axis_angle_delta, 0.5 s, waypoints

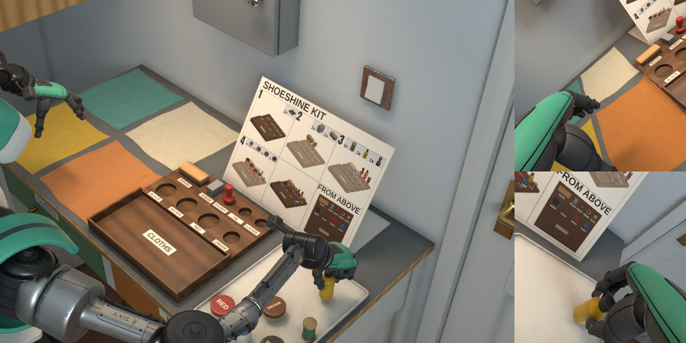R 608 -390 72, 1 0 -100, 100 0 1, 25, tips 15 25 125, 24 65 125, 6 64 126, -10 40 59, -21 40 54. L 379 316 212, 0 0 -100, -100 0 0, 96, tips 15 12 123, 21 -106 124, 4 -106 125, -13 -107 122, -28 -104 102. Base. Camera -139 -981 1172, 51 57 -65, 74 -67 1

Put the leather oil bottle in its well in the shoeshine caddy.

right position: 0.5 4.4 5.0; rotation: 0.10 -0.16 0.98 0.5; gripper: 1.0; thumb: 0.1 1.4 -0.3; index: -0.1 -0.6 -0.2; middle: 0.0 -0.7 -0.3; ring: 0.0 0.1 -0.3; little: 0.0 0.1 -0.2
left position: 0.0 0.0 0.0
